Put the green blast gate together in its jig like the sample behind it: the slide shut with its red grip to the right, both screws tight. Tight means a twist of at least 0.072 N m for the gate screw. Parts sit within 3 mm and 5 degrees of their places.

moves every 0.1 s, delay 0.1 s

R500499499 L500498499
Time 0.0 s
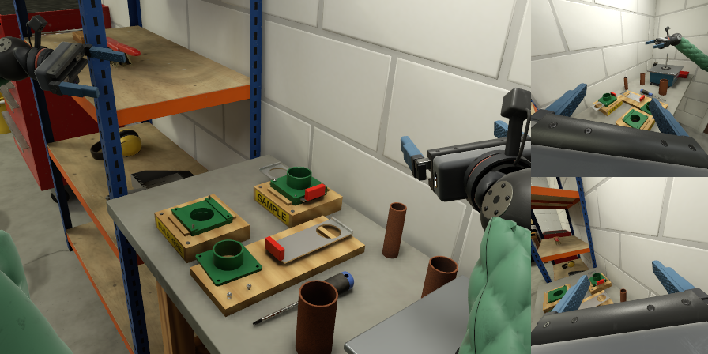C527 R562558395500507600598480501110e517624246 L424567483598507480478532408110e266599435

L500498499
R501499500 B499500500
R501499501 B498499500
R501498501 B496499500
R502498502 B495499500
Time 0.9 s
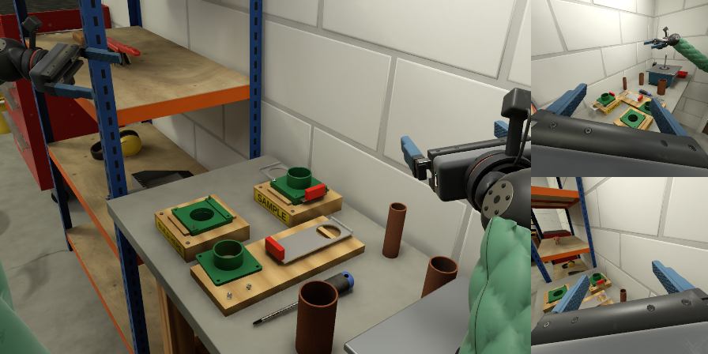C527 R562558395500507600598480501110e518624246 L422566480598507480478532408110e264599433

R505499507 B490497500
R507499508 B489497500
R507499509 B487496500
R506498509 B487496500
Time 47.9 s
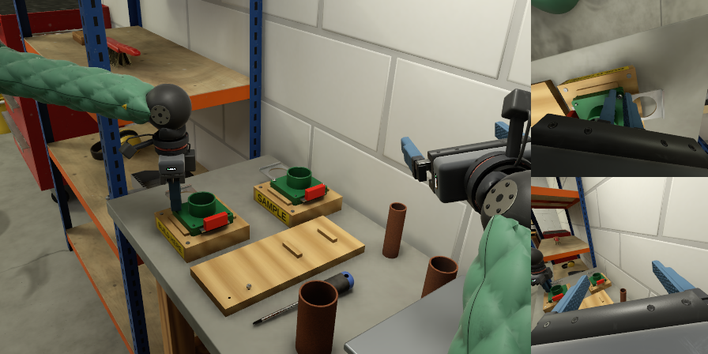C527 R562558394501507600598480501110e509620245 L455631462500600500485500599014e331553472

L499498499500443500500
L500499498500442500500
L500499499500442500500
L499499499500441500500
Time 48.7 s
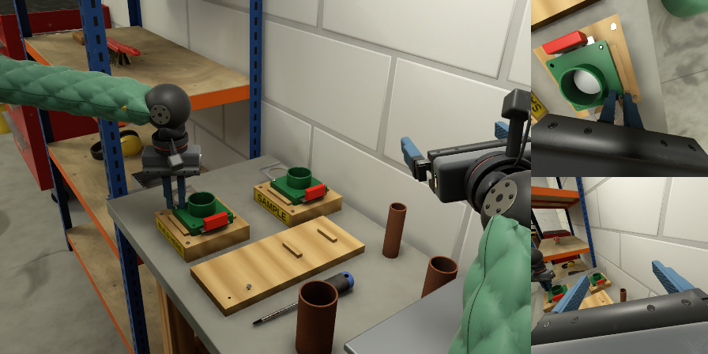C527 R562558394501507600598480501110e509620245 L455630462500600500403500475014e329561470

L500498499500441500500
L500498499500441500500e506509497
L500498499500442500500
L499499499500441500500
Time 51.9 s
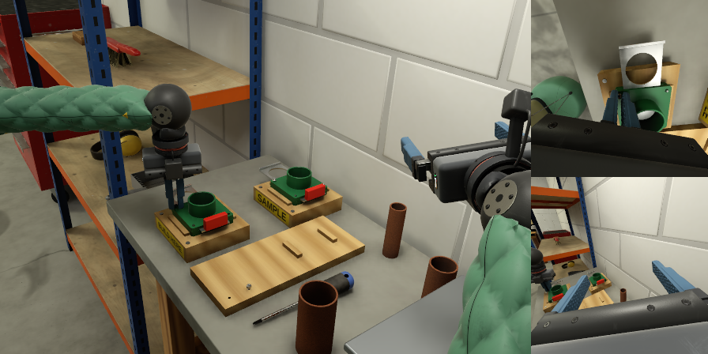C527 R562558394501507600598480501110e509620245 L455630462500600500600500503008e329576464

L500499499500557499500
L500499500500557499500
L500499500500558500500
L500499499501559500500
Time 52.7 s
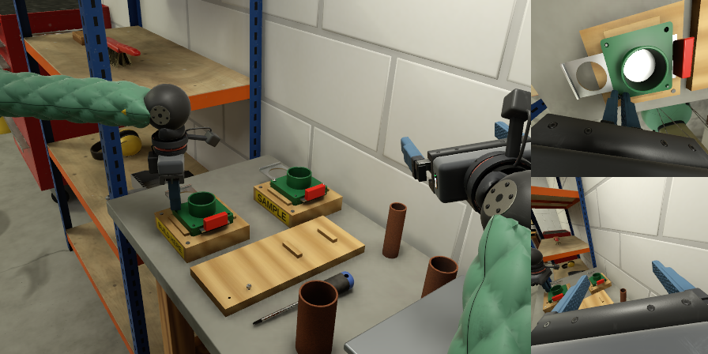C527 R562558394501507600598480501110e509620245 L455631462500600500504500400008e329568468

L501499499500558500500
L500499499500558500500
L500499499500559500500
L500499498500558500500
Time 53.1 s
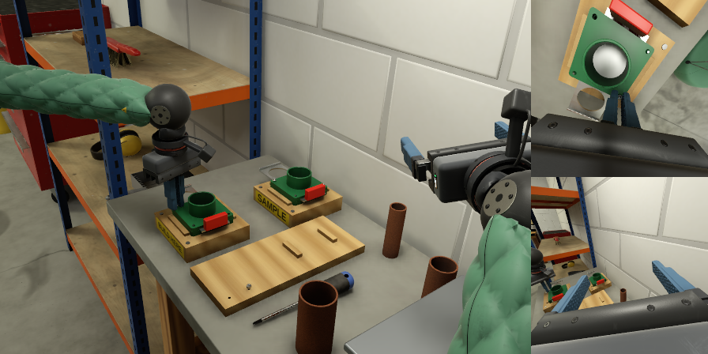C527 R562558394501507600598480501110e509620245 L455631462500600500422500438008e330561470

L500499498500558500500
L500499498500560500500
L500499499500558500500
L500499499500559500500
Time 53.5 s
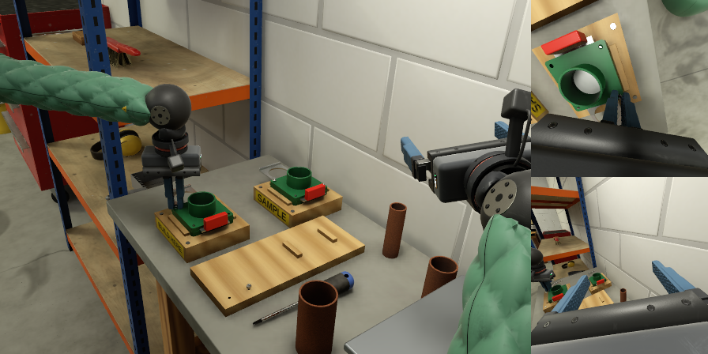C527 R562558394501507600598480501110e509620245 L455631462500600500400500505008e330559471

L500499499499558500500
L500499499500559500500
L500499499500559500500
L500499499500554500500
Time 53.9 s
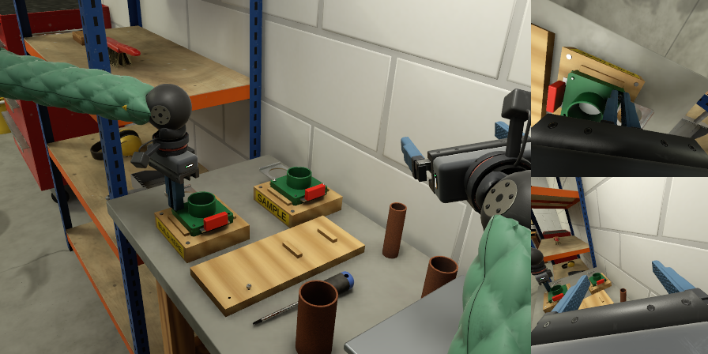C527 R562558394501507600598480501110e509620245 L455631462500600500446500584008e331555472

L499499499500535500500e507493502
L499499499500514500506
hold
hold
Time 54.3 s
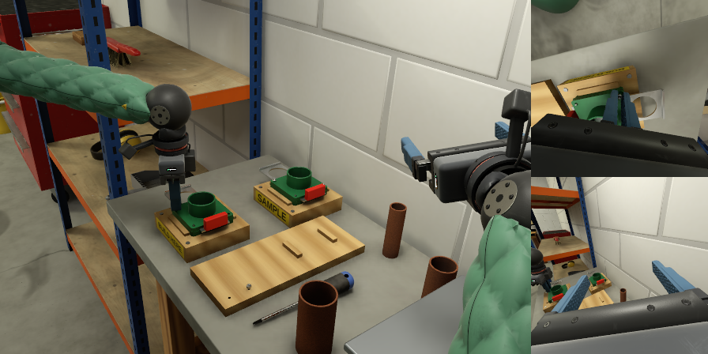C527 R562558394501507600598480501110e509620245 L455631462500600500485500599008e331552473

L500498499
hold
hold
L499498499500477500500
L499498499500454500500
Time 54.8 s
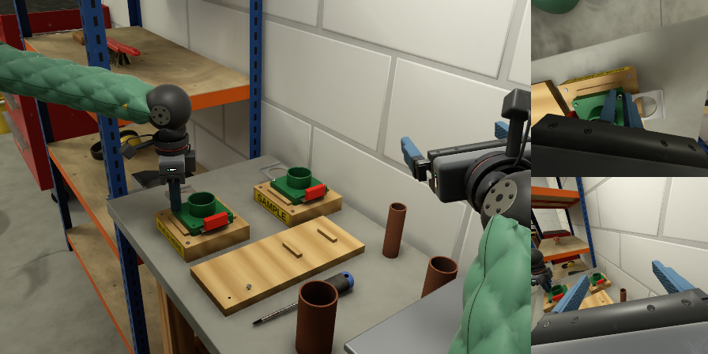C527 R562558394501507600598480501110e509620245 L455631462500600500484500599014e331552473

L499499499500442500500
L500499499500442500500
L500498500501441500500
L500499499501441500500
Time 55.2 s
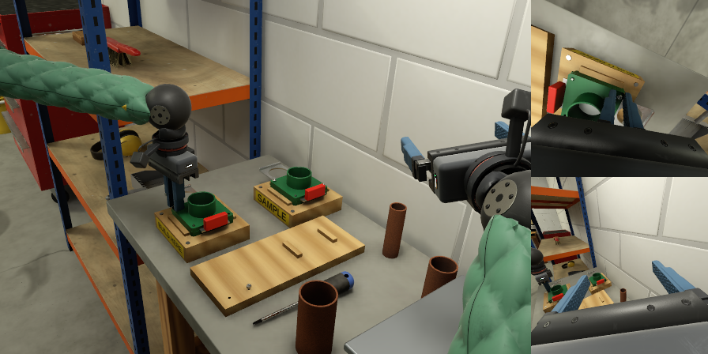C527 R562558394501507600598480501110e509620245 L455631462500600499416500555014e330556472

L500498499500442500500
L499499499500442500500
L499498499500442500500
L500498499500441500500
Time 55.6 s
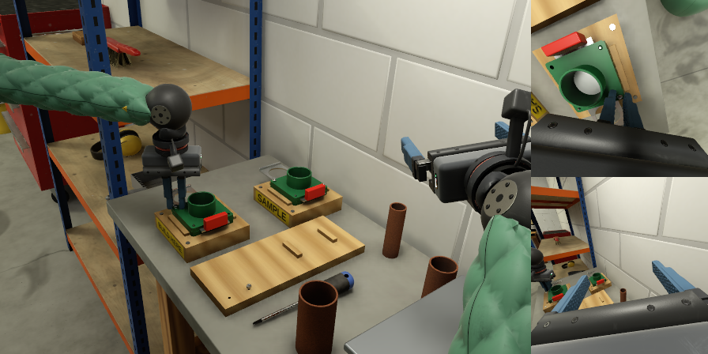C527 R562558394501507600598480501110e509620245 L455631462500600500401500486014e330560471

L500499499500442500500
L500499499501442500500
L499499499501441500500e504509497
L500498499500440500500
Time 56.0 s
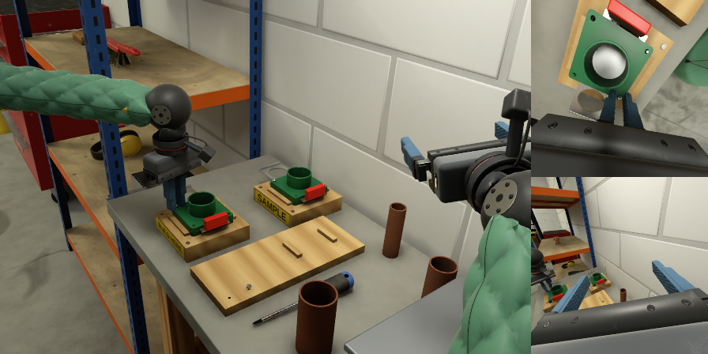C527 R562558394501507600598480501110e509620245 L455631462500600500444500417014e329564469

L500498499500441500500
L500499498500442500500
L499498499501443500500
L499499499501441500500
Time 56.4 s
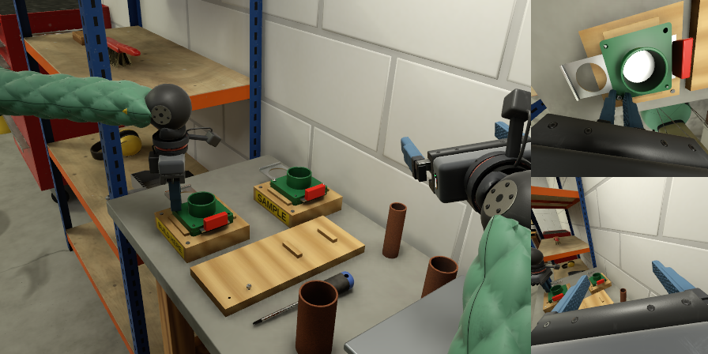C527 R562558394501507600598480501110e509620245 L455631462500600500535500406014e329569467

L500498499500441500500
L499499499500442500500
L499498500500442500500
L499499499500442500500
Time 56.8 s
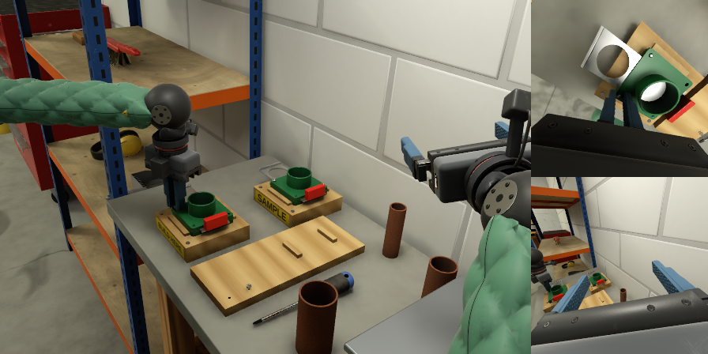C527 R562558394501507600598480501110e509620245 L455630462500600500589500453014e328573466

L500498499500441500500
L500499499501441500500
L500499499500441501500
L499499499500445500500
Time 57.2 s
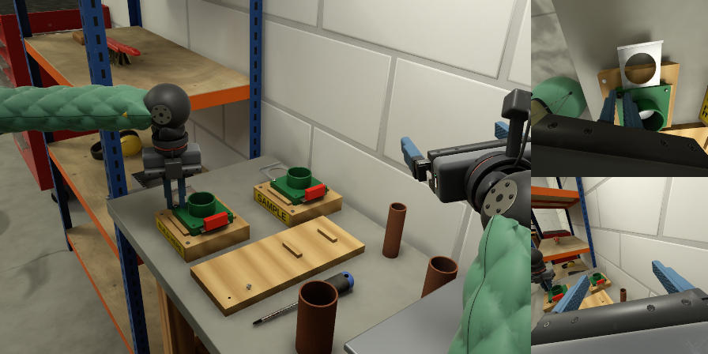C527 R562558394501507600598480501110e509620245 L455630462500600500594500534014e328580463

L499498499500465500500e506508496
hold
L500498500500497500500
L500500499500500500495
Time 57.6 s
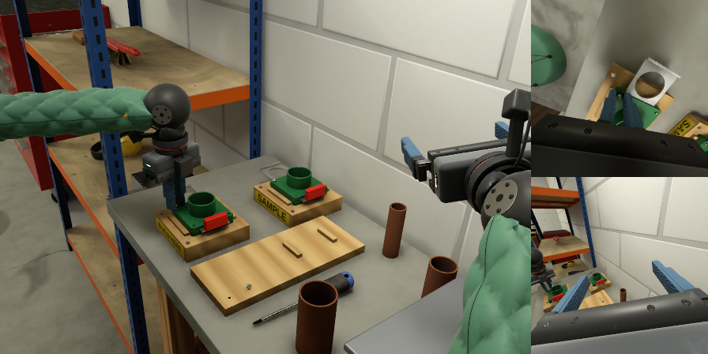C527 R562558394501507600598480501110e509620245 L455630462500600500564500577014e329583461

hold
L499498499500500500497
hold
L500498499500504500500
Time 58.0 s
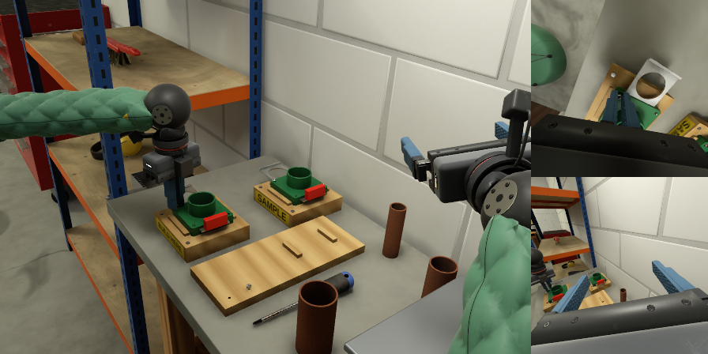C527 R562558394501507600598480501110e509620245 L455630462500600500564500577008e329583461

L500498499501524500500
L500498499501545500500
L500498499500556500500
L499498499500559500500
